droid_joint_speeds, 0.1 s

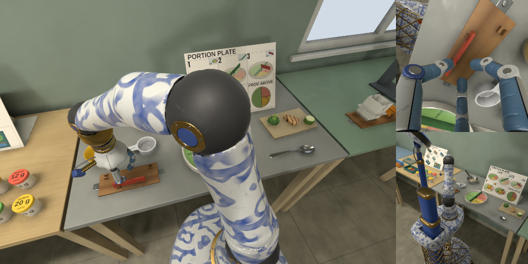R joints -34 17 12 107 -5 57 46, 364 293 88, 1 0 -100, 100 3 1, 30, tips 0 -23 147, 19 12 146, -20 12 146. Torso joints 462. Base. Head -15 49. Camera 15 132 632, 63 -17 -76, -26 -97 0

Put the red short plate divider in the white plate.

[-0.01, 0.02, -0.01, 0.00, -0.01, -0.01, 0.04, 0.79, 0.000, 0.000, 0.000, 0.000, 0.000, 0.000, 0.000, 0.000, 0.000, 0.000, 0.000, 0.000, 0.00, 0.00, 0.00]
